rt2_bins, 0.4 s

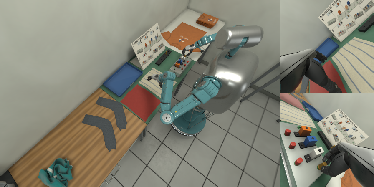R 399 -275 84, 7 4 -100, 90 42 8, 14, tips 14 32 124, 24 60 125, 6 61 125. L 425 259 158, 0 0 -100, -100 0 0, 96, tips 15 12 123, 21 -106 124, 4 -106 125. Base. Camera 141 807 1064, 31 -37 -87, -78 -62 -1

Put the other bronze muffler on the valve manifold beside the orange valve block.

0 160 137 168 128 127 121 144 129 118 128 128 138 128 128 139 128 128 128 128 128 128 128 0 128 128 128 128 128 128 128 128 128 128 128 128
